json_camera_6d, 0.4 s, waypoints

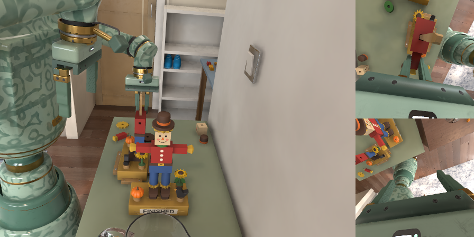R -202 -43 547, -17 86 48, -12 47 -87, 110. L -127 -31 942, -7 93 36, -100 -5 -8, 19. Base. Camera 635, 8 -87 -48
{"right": {"position": [-0.202, -0.043, 0.547], "rotation": [0.978, 0.207, -0.025, -0.122, 0.470, -0.874], "gripper": 0.110}, "left": {"position": [-0.127, -0.031, 0.942], "rotation": [0.060, 0.361, -0.931, -0.996, -0.046, -0.082], "gripper": 0.019}, "base": [0.000, 0.000, 0.000]}

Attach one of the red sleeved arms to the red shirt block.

{"right": {"position": [-0.202, -0.043, 0.547], "rotation": [0.978, 0.207, -0.024, -0.122, 0.470, -0.874], "gripper": 0.110}, "left": {"position": [-0.127, -0.029, 0.940], "rotation": [0.060, 0.360, -0.931, -0.996, -0.045, -0.081], "gripper": 0.013}, "base": [0.000, 0.000, 0.000]}
